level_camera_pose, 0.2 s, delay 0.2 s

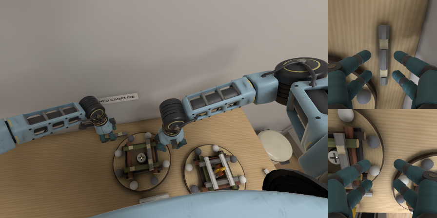R 24 570 209, -1 100 -1, 98 1 21, 34, tips 19 -25 131, 19 25 131, -19 25 131, -19 -25 131. L -250 654 289, -1 100 2, -23 -2 97, 34, tips 18 25 131, 19 -25 131, -19 -25 131, -19 25 131. Base. Camera 1462, 0 84 55, 100 0 0
R506643302499600499598501521034t500500500i500500500m500500500r500500500 L437663322499600502477498597034t500500500i500500500m500500500r500500500 B500500500

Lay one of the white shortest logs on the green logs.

R535644307500600499596500527034i500501500m500501500r500499500 L439665323499600500477500597034
